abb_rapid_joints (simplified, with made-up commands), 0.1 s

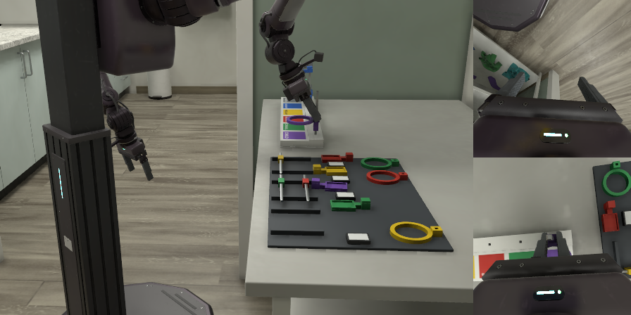R joints 113 45 -135 119 -70 -27 27, 466 -303 903, 36 -36 -86, -72 -70 -1, 17. L joints 41 65 -125 111 12 -43 96, 220 269 637, 30 0 -96, 0 100 0, 110. Torso joints 734. Base. Camera -684 -1293 1305, 62 72 -33, 76 -66 -1
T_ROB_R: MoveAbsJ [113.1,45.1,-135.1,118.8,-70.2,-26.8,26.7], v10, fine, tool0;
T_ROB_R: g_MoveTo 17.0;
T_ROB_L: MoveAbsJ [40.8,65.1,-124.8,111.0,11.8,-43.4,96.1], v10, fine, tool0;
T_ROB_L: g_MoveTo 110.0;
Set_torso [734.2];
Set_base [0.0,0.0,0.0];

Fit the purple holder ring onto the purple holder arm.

T_ROB_R: MoveAbsJ [113.0,45.2,-135.2,118.8,-70.1,-26.8,26.5], v20, fine, tool0;
T_ROB_R: g_MoveTo 36.0;
T_ROB_L: MoveAbsJ [40.8,65.1,-124.8,111.1,11.8,-43.4,96.1], v10, fine, tool0;
